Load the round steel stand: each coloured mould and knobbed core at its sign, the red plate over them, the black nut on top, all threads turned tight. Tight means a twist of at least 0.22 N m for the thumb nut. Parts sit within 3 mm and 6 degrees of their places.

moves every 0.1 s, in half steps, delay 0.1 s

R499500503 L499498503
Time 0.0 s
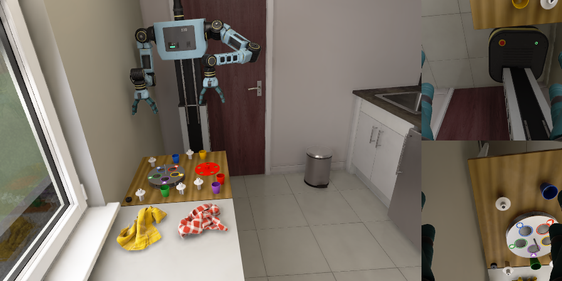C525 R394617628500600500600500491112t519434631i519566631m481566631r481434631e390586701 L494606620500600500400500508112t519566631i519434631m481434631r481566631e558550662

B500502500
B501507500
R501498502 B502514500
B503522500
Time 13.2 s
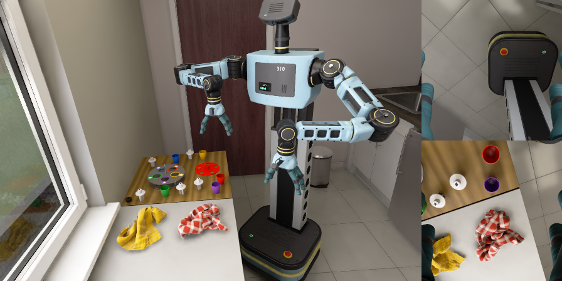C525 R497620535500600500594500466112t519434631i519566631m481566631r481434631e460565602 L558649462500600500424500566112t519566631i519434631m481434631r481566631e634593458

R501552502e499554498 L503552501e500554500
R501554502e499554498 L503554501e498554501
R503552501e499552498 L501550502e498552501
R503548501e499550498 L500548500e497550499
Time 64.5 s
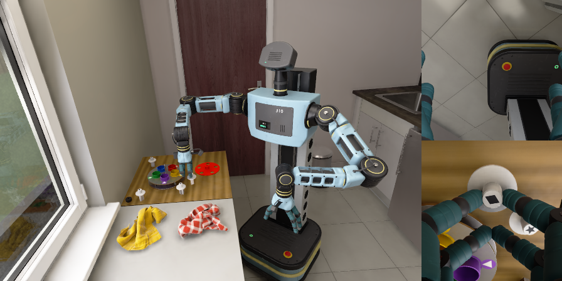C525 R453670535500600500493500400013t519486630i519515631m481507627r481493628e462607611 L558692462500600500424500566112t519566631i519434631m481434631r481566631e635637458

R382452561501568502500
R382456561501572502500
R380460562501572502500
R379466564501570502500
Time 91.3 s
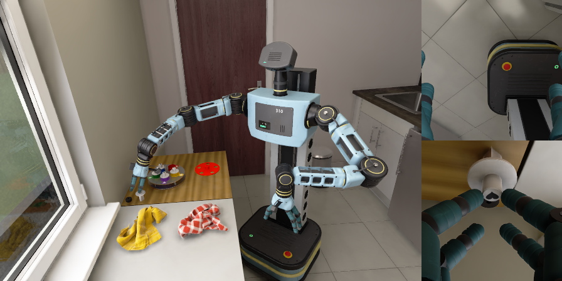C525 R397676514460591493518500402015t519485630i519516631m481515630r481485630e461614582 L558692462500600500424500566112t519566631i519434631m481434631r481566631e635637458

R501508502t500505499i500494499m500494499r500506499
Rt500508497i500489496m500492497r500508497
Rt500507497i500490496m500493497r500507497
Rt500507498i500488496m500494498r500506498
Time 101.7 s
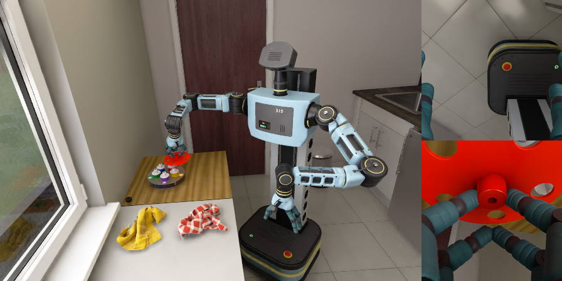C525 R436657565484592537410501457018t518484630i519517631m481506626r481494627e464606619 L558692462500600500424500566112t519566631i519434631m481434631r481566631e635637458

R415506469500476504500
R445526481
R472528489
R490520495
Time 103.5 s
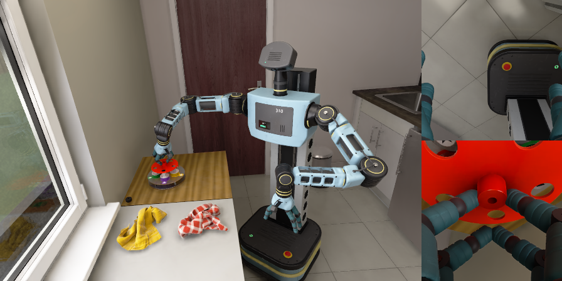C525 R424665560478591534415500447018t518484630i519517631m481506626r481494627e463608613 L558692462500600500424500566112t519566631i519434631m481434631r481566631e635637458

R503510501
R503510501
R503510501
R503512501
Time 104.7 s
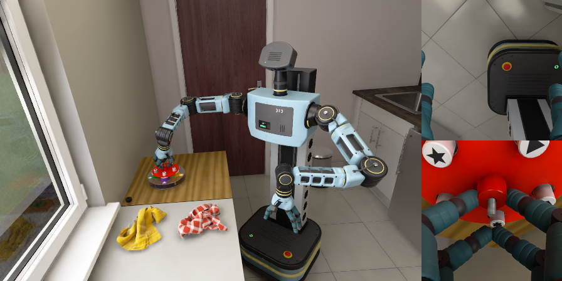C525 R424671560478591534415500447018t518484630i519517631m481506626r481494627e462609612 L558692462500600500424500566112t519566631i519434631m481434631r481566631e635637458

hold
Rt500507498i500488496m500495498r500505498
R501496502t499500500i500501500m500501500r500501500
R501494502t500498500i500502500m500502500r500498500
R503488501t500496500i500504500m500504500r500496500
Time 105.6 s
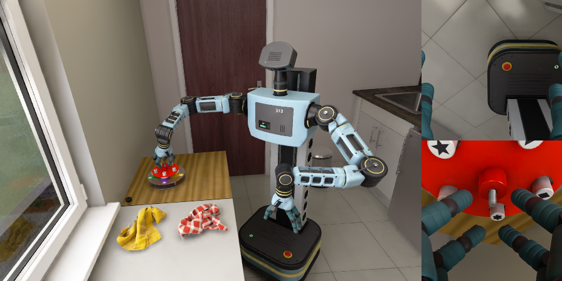C525 R424666560478591534415500447045t518469631i519530631m481522629r481478629e463608613 L558692462500600500424500566112t519566631i519434631m481434631r481566631e635637458

R503420501m500509501r500491501e499480498
R501436502e500482496
R500460500e499490496
hold
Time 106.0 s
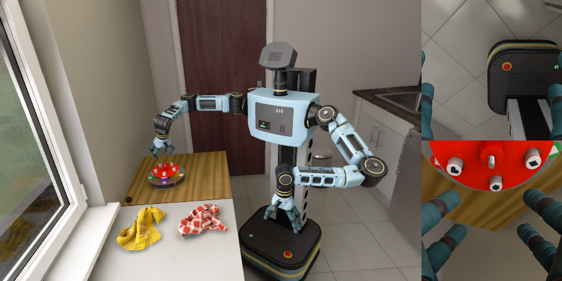C525 R424654560478591534415500447053t518465631i519535631m481534631r481466631e463605613 L558692462500600500424500566112t519566631i519434631m481434631r481566631e635637458

hold
R503498501
hold
hold
B503502505
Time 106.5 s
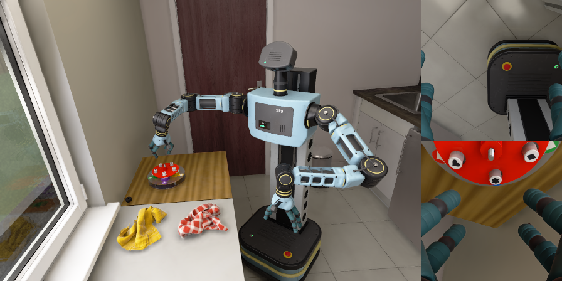C525 R424652560478591534415500447054t518465631i519535631m481534631r481466631e463604613 L558692462500600500424500566112t519566631i519434631m481434631r481566631e635637458

B513508518
B526516535
B537523550
B543528559
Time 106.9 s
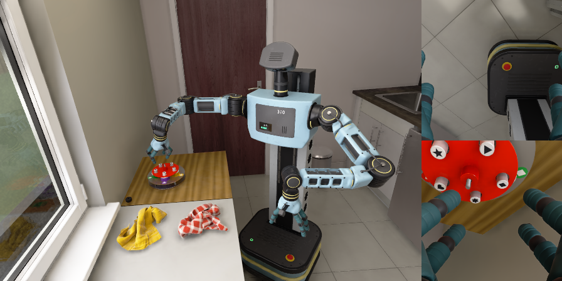C525 R423652533475592532421500439054t518465631i519535631m481534631r481466631e457604589 L567692449500600500418500558112t519566631i519434631m481434631r481566631e643637452

B545529561
B541527556
B533521545
B521513529
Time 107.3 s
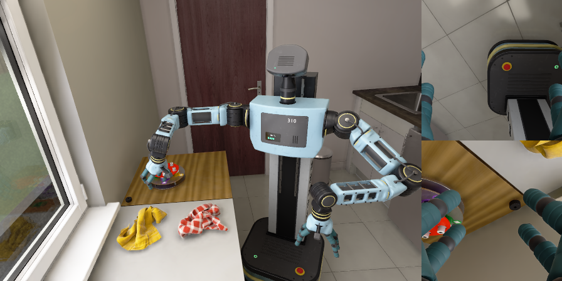C525 R430653484470591528432500426054t518465631i519535631m481534631r481466631e453604547 L585693425500600501410500543112t519566631i519434631m481434631r481566631e660637442

B508505512
hold
hold
hold
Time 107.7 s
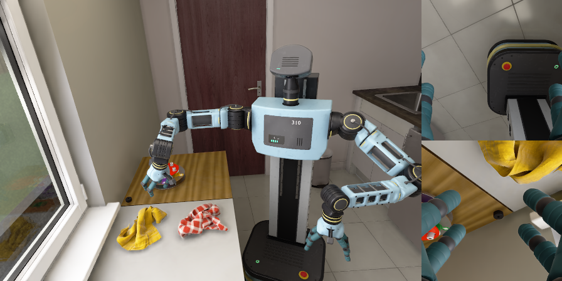C525 R431652480469591526434500425054t518465631i519535631m481534631r481466631e453604542 L588692425500600500409500541112t519566631i519434631m481434631r481566631e662637441

hold
hold
hold
hold
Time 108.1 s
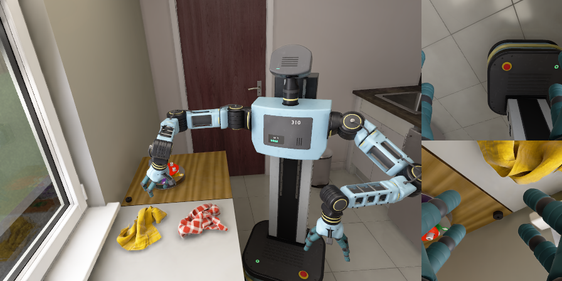C525 R431653479469591527434500425054t518465631i519535631m481534631r481466631e453604541 L588692424500600500409500541112t519566631i519434631m481434631r481566631e662637441

R484504515t500497500i500502499m500503500r500497500
R464512529499496498500i500502499
R435526549495478493500i500502500
R416538565490458487500
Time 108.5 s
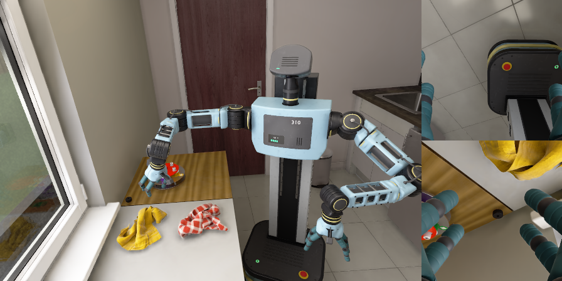C525 R426655483470592525437501423058t518463631i519537631m481536631r481464631e453605545 L588692424500600500409500541112t519566631i519434631m481434631r481566631e662637441

R409546574486436480500
R409548576485424473500
R414548576488414470500
R417548579490412469500
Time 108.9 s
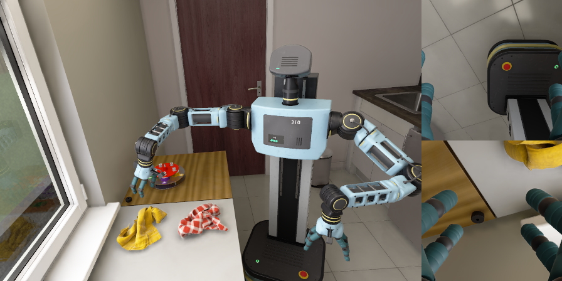C525 R411663495478597508472501404059t518463631i519538631m481537631r481463631e456606560 L587692424500600500409500541112t519566631i519434631m481434631r481566631e662637441

R420550582494412468500
R422552586499418470500
R425558583501430476500
R430560574504444481500
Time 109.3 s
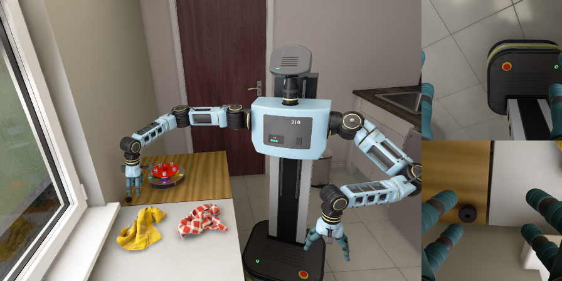C525 R397672508495600499519500402059t518463631i519538631m481537631r481463631e456607560 L587692424500600500409500541112t519566631i519434631m481434631r481566631e662637441

R448558554502464489500
R466548535
R485532517
hold
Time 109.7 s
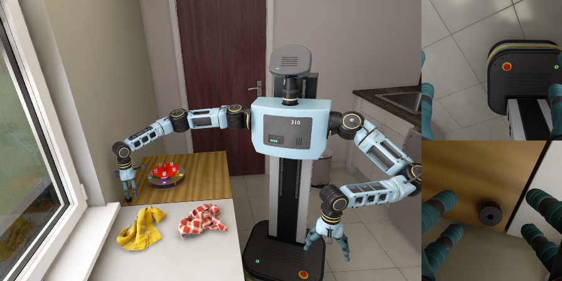C525 R390681515501600499534499406059t518463631i519538631m481537631r481463631e454610554 L587692424500600500409500541112t519566631i519434631m481434631r481566631e662637441

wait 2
R503498501
hold
R503504501t500505500i500495500m500495500r500505500
R502516499
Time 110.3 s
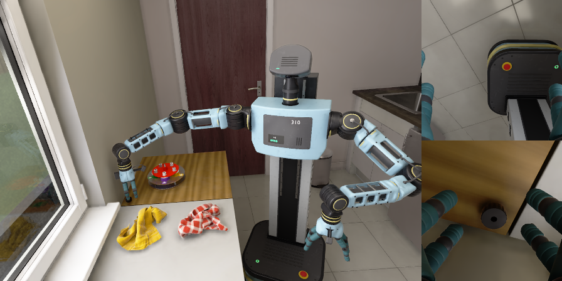C525 R390682516500600500534500406058t518463631i519537631m481537631r481463631e454610554 L587692424500600500409500541112t519566631i519434631m481434631r481566631e662637441

R502526499t500505500i500495500m500495500r500505500
R502530499t500505500i500495500m500495500r500505500
R503528501t500505500i500495500m500495500r500505500
R503520501t500505500i500495500m500495500r500505500
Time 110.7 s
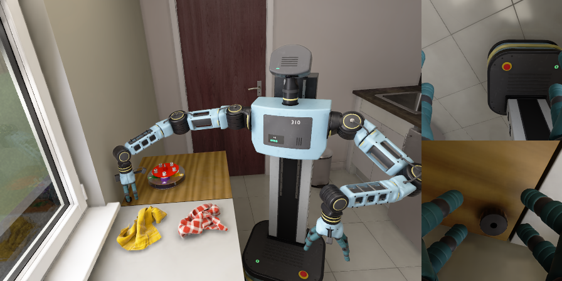C525 R390686515500600500534500406046t518469631i519532631m481531631r481469631e454611552 L587692424500600500409500541112t519566631i519434631m481434631r481566631e662637441

R503512501t500505500i500495500m500495500r500505500
Rt500504500i500495500m500496500r500505500
Rt500504500i500495500m500495500r500505500
R503500501t500504500i500495500m500496500r500505500
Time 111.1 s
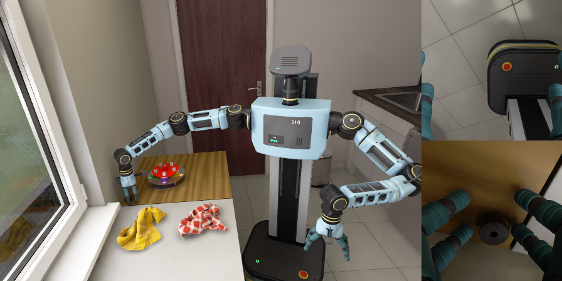C525 R390689516500600500534500406036t518474631i519527631m481527631r481474631e454612551 L587692424500600500409500541112t519566631i519434631m481434631r481566631e662637441

Rt500504500i500495500m500496500r500505500
Rt500504500i500495500m500496500r500505500
Rt500504500i500495500m500496500r500505500
Rt500504500i500495500m500501500r500499500
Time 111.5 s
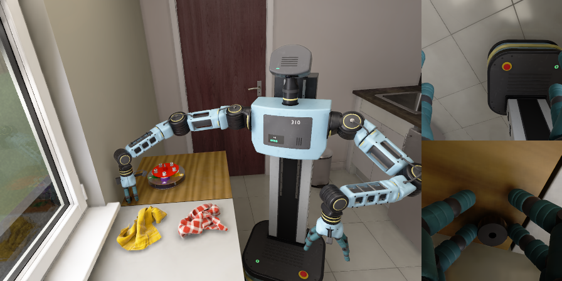C525 R390689516500600500534500406025t518480631i519521631m481523631r481479631e454612551 L587692424500600500409500541112t519566631i519434631m481434631r481566631e662637441

Rt500504500i500495500m500501500r500499500
R503498501500498500500t500504501i500495500
Rt500504501i500495500
Rt500505500i500495500
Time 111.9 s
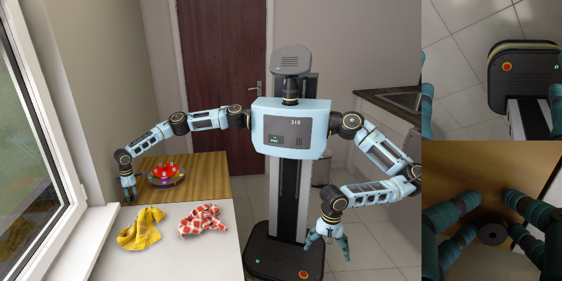C525 R390689516500600500535500406014t518484631i519515631m481524631r481478631e454612551 L587692424500600500409500541112t519566631i519434631m481434631r481566631e662637441

Rt500502499i500498499m500497499r500503499
Rt500505498i500493497m500491498r500510498
Rt500502500i500498500m500495500r500505500
Rt500502499i500496499m500496499r500504499
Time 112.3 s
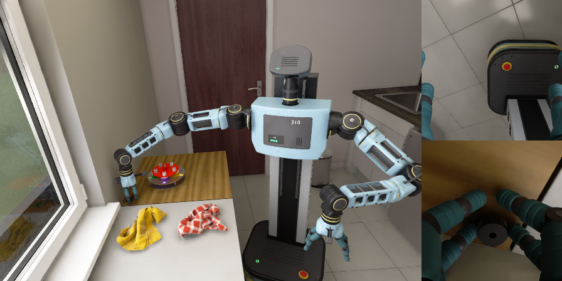C525 R390689516500600500535500406004t518489630i519510630m481522631r481480631e454612551 L587692424500600500409500541112t519566631i519434631m481434631r481566631e662637441

Rt500505498i500492497m500490497r500510496
Rt500508496i500487494m500483494r500516494
Rr500516494
Rt500504499i500494497m500487496r500512496
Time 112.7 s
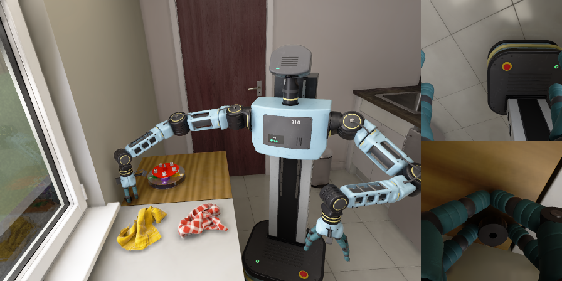C525 R390689516500600500535500406000t518493629i519505628m481522631r481480631e454612551 L587692424500600500409500541112t519566631i519434631m481434631r481566631e662637441

Rt500498501i500503501m500497499r500503499
R502496499t500497501
R504496499
Rt500501499i500499499m500494498r500506498
Rt500505498i500493497m500487496r500512496
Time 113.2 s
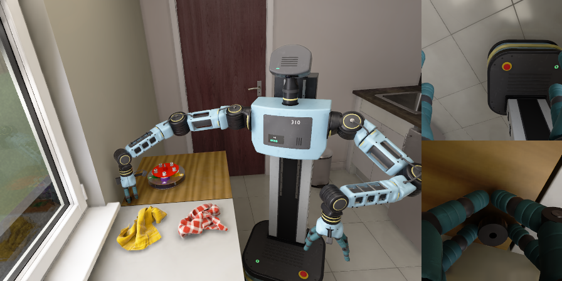C525 R390689515500600500535500406000t518490630i519507629m481522631r481480631e454612551 L587692424500600500409500541112t519566631i519434631m481434631r481566631e662637441

R503496501t500508497i500489495m500484495r500516495
Rm500484495r500516495
Rt500501500i500499500m500493498r500507498
Rt500497501i500503501m500497499r500503499
hold
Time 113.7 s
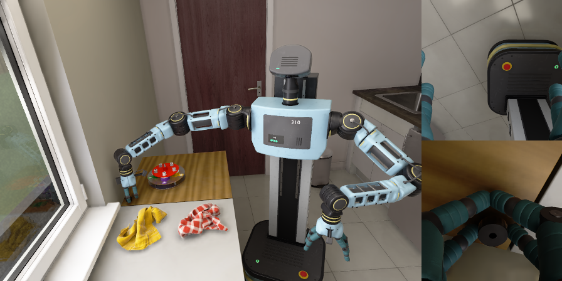C525 R390689515500600500535500406000t518491630i519506629m481522631r481479631e454612551 L587692424500600500409500541112t519566631i519434631m481434631r481566631e662637441

Rr500504499
Rt500503499i500495498m500490498r500510497
R503498501t500508497i500489495m500484495r500516494
Rm500484495
Rt500505498i500493497m500487496r500514496
R503496503t500497501i500503501m500497499r500503499
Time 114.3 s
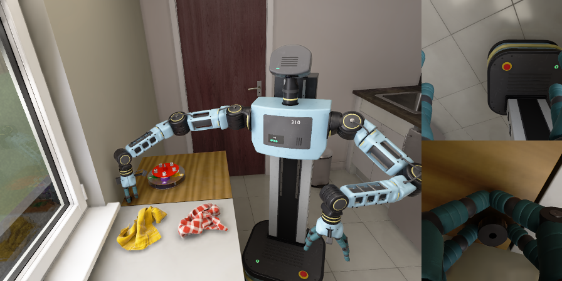C525 R390689515500600500535500406000t518493629i519505628m481521631r481480630e454612551 L587692424500600500409500541112t519566631i519434631m481434631r481566631e662637441

R509482507
R517466517i500503501
R534448538500486500500t500501499i500499499m500493498r500507498
R552438561500470500500t500505498i500493497m500487496r500513496
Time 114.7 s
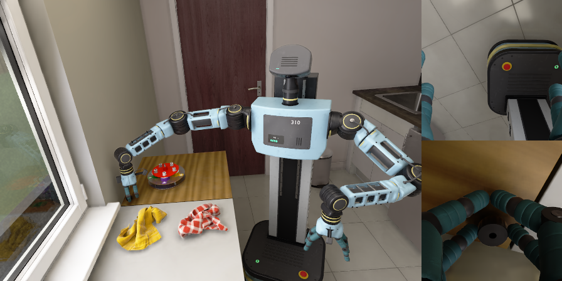C525 R391686517500600500535500406001t518490630i519507629m481522631r481479631e455610557 L587692424500600500409500541112t519566631i519434631m481434631r481566631e662637441

R565434578500450500500t500508497i500489495m500484495r500516495
R568434585500436500500e549476616
R568438587502426499500t501500500i500500501m500494498r500506498e557484607
R568444587501422497500t500497501i500503501m500497499r500503499e560490595
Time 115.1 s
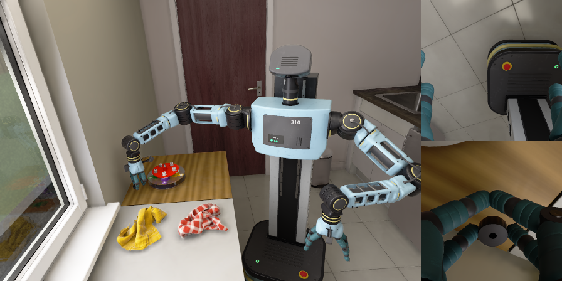C525 R401675529499600500560500420000t518493629i519505628m481521631r481480631e463605577 L587692424500600500409500541112t519566631i519434631m481434631r481566631e662638441

R568446587501418497500i500503501e567492590
R567448590501416497500
R570450591501418497500t500503499i500496498m500490498r500510497
R572454592501424497500t500508497i500489495m500484495r500516495
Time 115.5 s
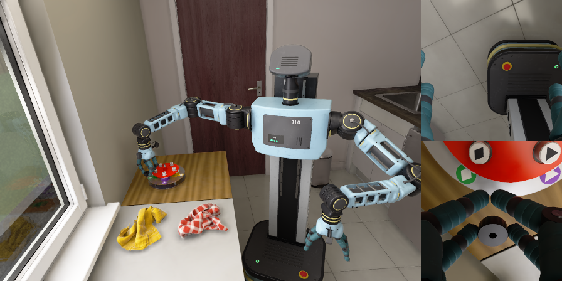C525 R412666544499600500590501455001t518490630i519507629m481522631r481480631e475603591 L587692424500600500409500541112t519566631i519434631m481434631r481566631e662637441

R573466589501438497500i500489495m500484495
R570478580499454498500t500503499i500495498m500489497r500512497
R554498563499472498500t500497501i500503501m500497499r500503499
R537512541
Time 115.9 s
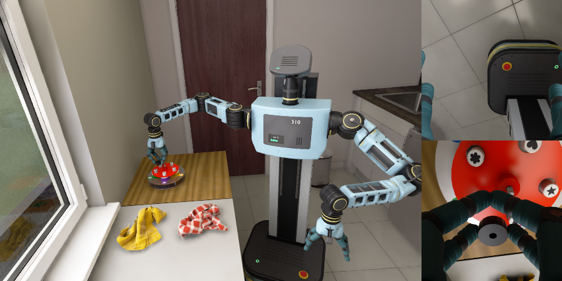C525 R423661558499600500599501488000t518493629i519505628m481522631r481480631e488601601 L587692424500600500409500541112t519566631i519434631m481434631r481566631e662637441

R521514522
Rt500503499i500496498m500490497r500510497
Rt500507497i500490495m500484495r500516495
Rt500508497i500489495m500484495r500516494
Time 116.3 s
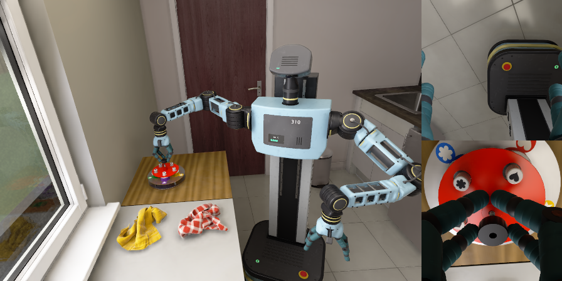C525 R426663562500600500600500492000t518491630i519506628m481522631r481480631e491601603 L587692424500600500409500541112t519566631i519434631m481434631r481566631e662637441

Rt500503499i500495498m500488497r500511496
Rt500497501i500503501m500497499r500503499
Ri500504501
Ri500503501m500496499
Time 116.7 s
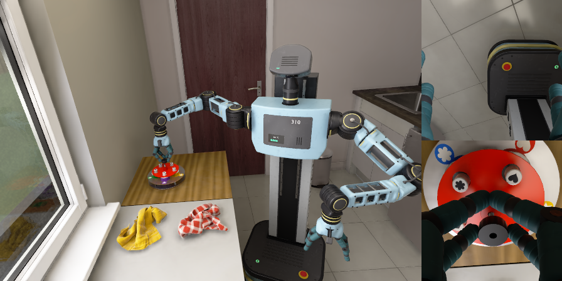C525 R426663562500600500600500492000t518491630i519506628m481522631r481480631e491601603 L587692424500600500409500541112t519566631i519434631m481434631r481566631e662637441

R501500502t500501499i500499499m500493498r500507498
R500504500t500506498i500492497m500486496r500513496
R500508500t500508497i500489495m500484495r500516495
R500510500m500484495
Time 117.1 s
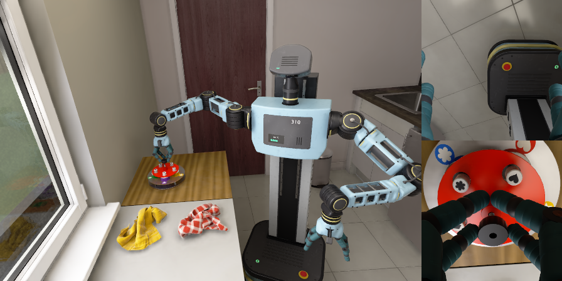C525 R426664562500600500600500492000t518492629i519505628m481522631r481480631e490601603 L587692424500600500409500541112t519566631i519434631m481434631r481566631e662637441

R500512500t500499500i500500501m500494498r500506498
R500512500t500497501i500503501m500497499r500503499
R502512499i500503501
R503512501t500501500i500500499m500493499r500506498
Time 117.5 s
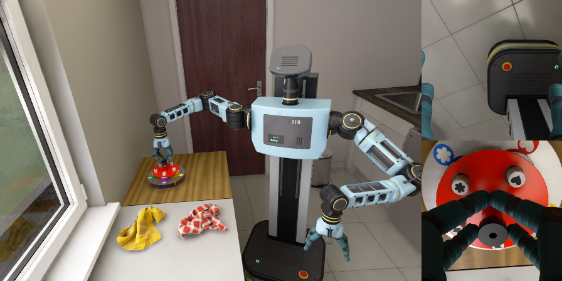C525 R426666562500600500600500492000t518491630i519506629m481522631r481480631e490601602 L587692424500600500409500541112t519566631i519434631m481434631r481566631e662637441

R503512501t500505498i500493497m500487496r500513496
Rt500508497i500489495m500484495r500516494
hold
Rt501500500i500500501m500494498r500506498
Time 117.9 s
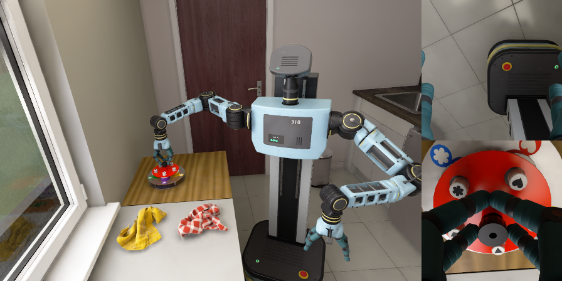C525 R426668562500600500600500492000t518493629i519505628m481522631r481481631e490602602 L587692424500600500409500541112t519566631i519434631m481434631r481566631e662637441

Rt500497501i500503501m500496499r500503499
Ri500503501m500496499
hold
Rt500503498i500495498m500489497r500510497
Rt500508497i500489495m500484495r500516495
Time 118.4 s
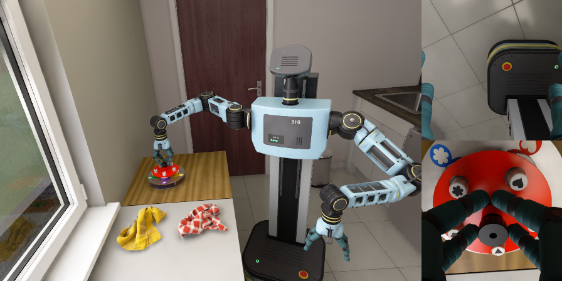C525 R426668562500600500600500492000t518491630i519507629m481522631r481480631e490602602 L587692424500600500409500541112t519566631i519434631m481434631r481566631e662637441

Ri500489495
Rt500503499i500496498m500489497r500510497
Rt500497501i500503501m500496499r500503499
hold
Rm500496499
Rt500501499i500498499m500493498r500507498
Rt500506498i500492497m500486496r500513496
